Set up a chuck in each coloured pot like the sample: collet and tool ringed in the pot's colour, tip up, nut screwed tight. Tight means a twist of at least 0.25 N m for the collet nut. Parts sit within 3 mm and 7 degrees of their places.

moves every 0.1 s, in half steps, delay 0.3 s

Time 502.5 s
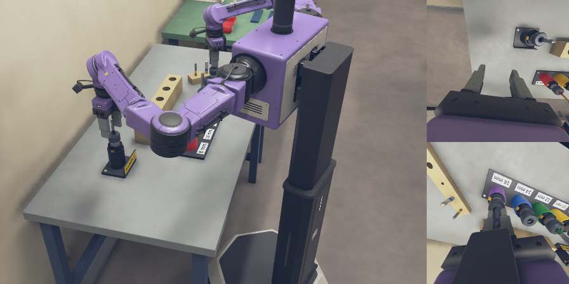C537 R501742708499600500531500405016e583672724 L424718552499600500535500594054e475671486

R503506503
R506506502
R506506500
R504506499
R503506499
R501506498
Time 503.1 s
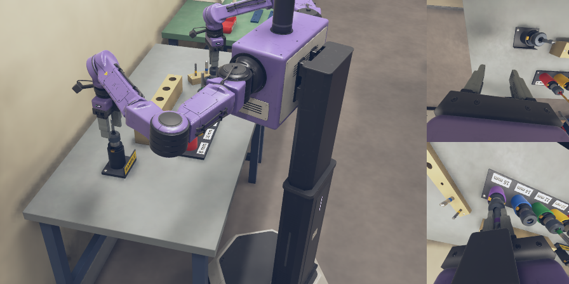C537 R501742708500600500531500405016e583672724 L424718552499600500535500594054e475671486

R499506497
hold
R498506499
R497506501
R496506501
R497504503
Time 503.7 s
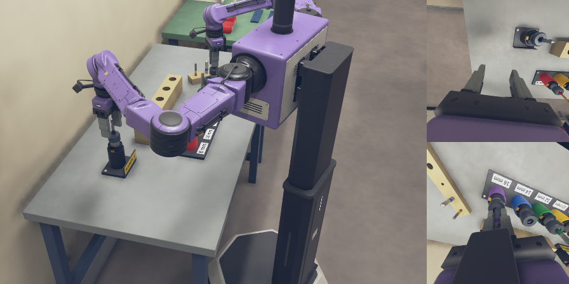C537 R501742708500600500531500405016e582672724 L424717552499600500535500594054e475671486

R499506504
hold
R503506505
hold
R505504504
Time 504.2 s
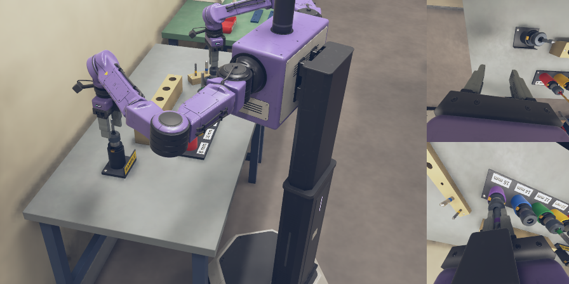C537 R501742708500600500531499405016e582672724 L424717552499600500535500594054e475671486

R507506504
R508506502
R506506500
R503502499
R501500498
